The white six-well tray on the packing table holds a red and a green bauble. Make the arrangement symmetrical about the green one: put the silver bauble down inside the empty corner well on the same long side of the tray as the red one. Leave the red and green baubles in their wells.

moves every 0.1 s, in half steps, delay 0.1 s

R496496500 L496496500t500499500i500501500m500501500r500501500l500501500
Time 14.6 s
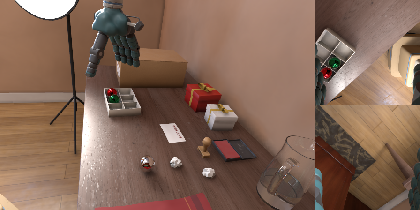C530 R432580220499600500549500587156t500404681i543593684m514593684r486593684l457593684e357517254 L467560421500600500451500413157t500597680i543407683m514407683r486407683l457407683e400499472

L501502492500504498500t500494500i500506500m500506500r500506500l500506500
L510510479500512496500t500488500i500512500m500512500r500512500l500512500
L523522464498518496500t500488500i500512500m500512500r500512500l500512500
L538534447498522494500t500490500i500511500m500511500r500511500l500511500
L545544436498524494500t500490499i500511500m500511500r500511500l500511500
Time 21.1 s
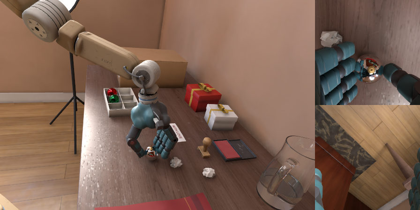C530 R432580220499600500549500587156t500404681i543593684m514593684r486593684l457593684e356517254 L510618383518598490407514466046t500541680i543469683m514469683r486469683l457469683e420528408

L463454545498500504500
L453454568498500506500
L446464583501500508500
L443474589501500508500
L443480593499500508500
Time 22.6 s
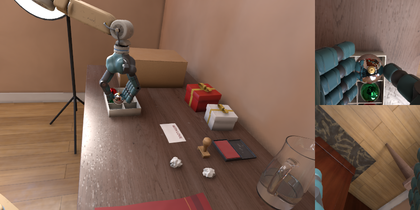C530 R432580220499600500549500587156t500404681i543593684m514593684r486593684l457593684e357517254 L470603448501600490406497467046t500541680i543469683m514469683r486469683l457469683e390515470

L482502524500500502500
L489500513
hold
hold
hold
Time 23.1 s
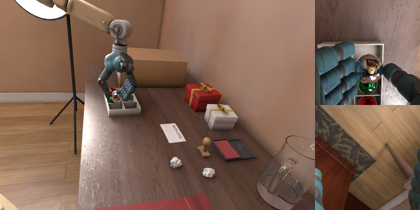C530 R432580220499600500549500587156t500404681i543593684m514593684r486593684l457593684e357517254 L468604451500600490406496467046t500541680i543469683m514469683r486469683l457469683e388514471

hold
hold
L498498498
hold
L498496498
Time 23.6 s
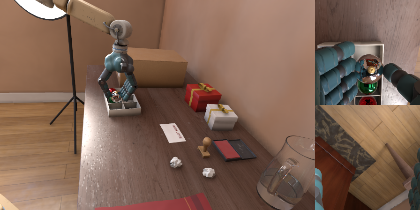C530 R432580220499600500549500587156t500404681i543593684m514593684r486593684l457593684e357517254 L468604451500600490406496467046t500541680i543469683m514469683r486469683l457469683e388514471

hold
hold
L498508500
L496522500
L496528500
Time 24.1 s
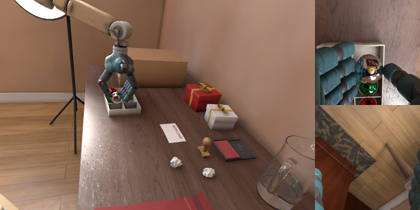C530 R432580220499600500549500587156t500404681i543593684m514593684r486593684l457593684e357517254 L468606451500600490406496467046t500541680i543469683m514469683r486469683l457469683e389515470

L496524502
L496520502502500500500
L498516500
L498510498
L496504500
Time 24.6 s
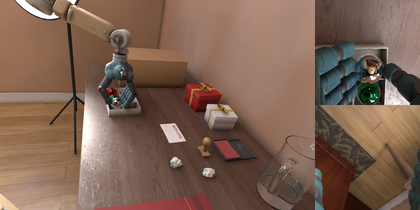C530 R432580220499600500549500587156t500404681i543593684m514593684r486593684l457593684e357517254 L468613451499600491406496467046t500541680i543469683m514469683r486469683l457469683e389520466

L496500500
hold
hold
Lt500497500i500501500m500501500l500501500
L496498500t500499500r500501500
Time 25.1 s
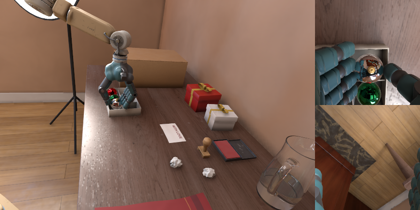C530 R432580220499600500549500587156t500404681i543593684m514593684r486593684l457593684e357517254 L468614451499600491406496467046t500541680i543469683m514469683r486469683l457469683e389521466

L496496500t500501500i500499500m500499500r500499500l500499500
L498492500t500501500i500499500m500499500r500499500l500499500
L498478500t500502500i500498500m500498500r500498500l500498500
L496464498t500503500i500497500m500497500r500497500l500497500
L496446500t500506500i500492500m500492500r500492500l500492500
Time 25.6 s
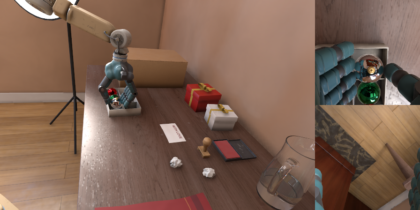C530 R432580220499600500549500587156t500404681i543593684m514593684r486593684l457593684e357517254 L468611451500600491406496467049t500542681i543467683m514467683r486467683l457467683e389520466

L498430500t500511500i500486500m500486500r500486500l500486500
L498416500t500516500i500482500m500482500r500482500l500482500
L496412500t500516500i500483500m500483500r500483500l500483500
L496418500t500510500
L498430500
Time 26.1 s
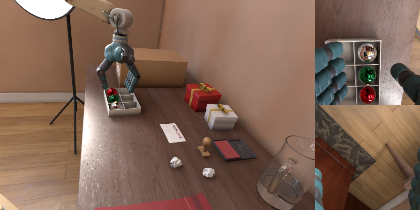C530 R432580220499600500549500587156t500404681i543593684m514593684r486593684l457593684e357517254 L468591451500600491406497467083t500557681i543448684m514448684r486448684l457448684e389506476

L498446500
L496460500
L496476500
hold
hold
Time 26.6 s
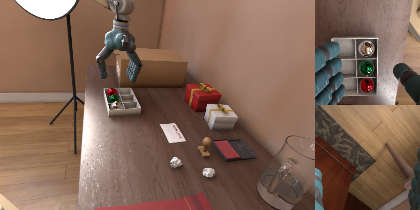C530 R432580220499600500549500587156t500404681i543593684m514593684r486593684l457593684e357517254 L468581451500600491406497467089t500559681i543444684m514444684r486444684l457444684e390494480

hold
hold
hold
hold
hold
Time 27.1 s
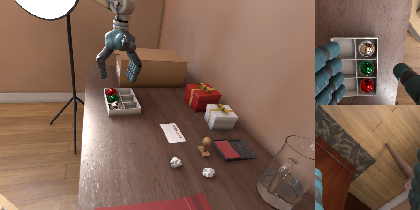C530 R432580220499600500549500587156t500404681i543593684m514593684r486593684l457593684e357517254 L468581451500600491406497467089t500559681i543444684m514444684r486444684l457444684e390494480

hold
hold
hold
hold
hold
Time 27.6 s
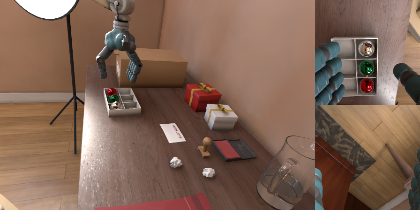C530 R432580220499600500549500587156t500404681i543593684m514593684r486593684l457593684e357517254 L468581451500600491406497467089t500559681i543444684m514444684r486444684l457444684e390494480

hold
hold
hold
hold
hold
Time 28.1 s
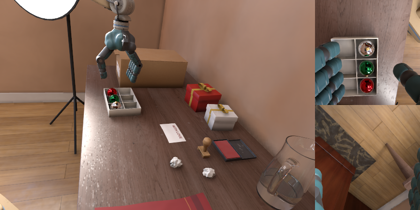C530 R432580220499600500549500587156t500404681i543593684m514593684r486593684l457593684e357517254 L468581451500600491406497467089t500559681i543444684m514444684r486444684l457444684e390494480

done
